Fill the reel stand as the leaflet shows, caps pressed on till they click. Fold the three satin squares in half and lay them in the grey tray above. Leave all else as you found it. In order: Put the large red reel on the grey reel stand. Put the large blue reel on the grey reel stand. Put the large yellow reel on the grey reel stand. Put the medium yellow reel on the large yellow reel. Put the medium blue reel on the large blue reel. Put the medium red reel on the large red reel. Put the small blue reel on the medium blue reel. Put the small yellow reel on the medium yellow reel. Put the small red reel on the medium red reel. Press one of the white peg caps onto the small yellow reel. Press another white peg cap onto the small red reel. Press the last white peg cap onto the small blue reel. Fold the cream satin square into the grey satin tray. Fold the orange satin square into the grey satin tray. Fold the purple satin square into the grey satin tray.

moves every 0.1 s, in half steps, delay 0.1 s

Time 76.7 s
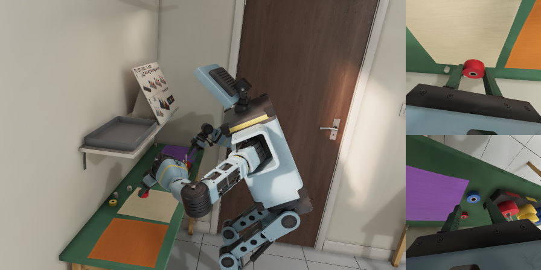C519 R497697689455586478545500411056e591683705 L447686553455587521457500410045e506641471

L534478590500522500500
L533476588502520498500
L536476590502520498500
L536476590500522500500
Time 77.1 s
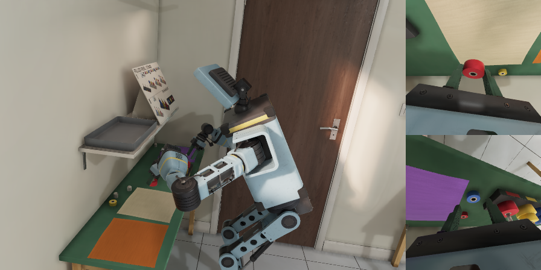C519 R497697689455586478545500411056e591683705 L455681573459587528444501417045e497643481

L535478588500522500500
L535478588500520500500e462496568
L536478590500520500500e464494570
L536476590502520500500e469494575
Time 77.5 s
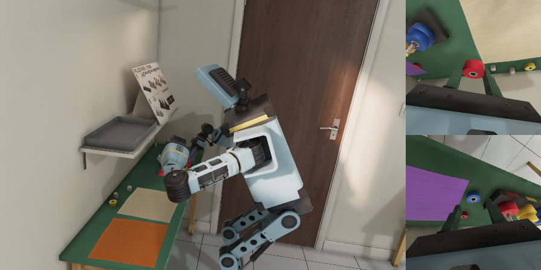C519 R497697689455587478545500411056e591683705 L462677592464587534431500427045e488643495

L535478588502520500500e473496577
L533482588500520500500e476494580
L536486590500518500500e480494584
L536486590502516500500e486496585
